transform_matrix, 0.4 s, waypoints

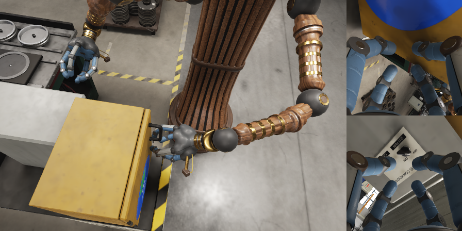R 516 -679 1266, 97 -5 -23, 23 0 97, 44, tips 0 -32 179, 31 0 178, 0 32 179, -32 0 179. L 728 -290 1192, -6 -78 -62, 79 -42 45, 43, tips 0 31 179, 32 0 179, 0 -32 179, -31 0 178. Camera 1051 -245 2011, -49 0 -87, -14 99 7
right matrix: 0.054 0.230 0.972 0.516 0.999 -0.005 -0.054 -0.679 -0.008 0.973 -0.230 1.266; gripper: 0.044; thumb: 0.000 -0.032 0.179; index: 0.031 0.000 0.178; middle: 0.000 0.032 0.179; ring: -0.032 0.000 0.179
left matrix: 0.613 0.788 -0.059 0.728 0.459 -0.416 -0.785 -0.290 -0.643 0.454 -0.617 1.192; gripper: 0.043; thumb: 0.000 0.031 0.179; index: 0.032 0.000 0.179; middle: 0.000 -0.032 0.179; ring: -0.031 0.000 0.178

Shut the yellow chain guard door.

right matrix: 0.054 0.217 0.975 0.522 0.999 -0.007 -0.054 -0.680 -0.005 0.976 -0.217 1.263; thumb: 0.000 -0.031 0.179; middle: 0.000 0.031 0.178
left matrix: 0.614 0.787 -0.061 0.728 0.459 -0.419 -0.784 -0.284 -0.642 0.453 -0.618 1.194; gripper: 0.045; thumb: 0.000 0.032 0.179; ring: -0.032 0.000 0.179
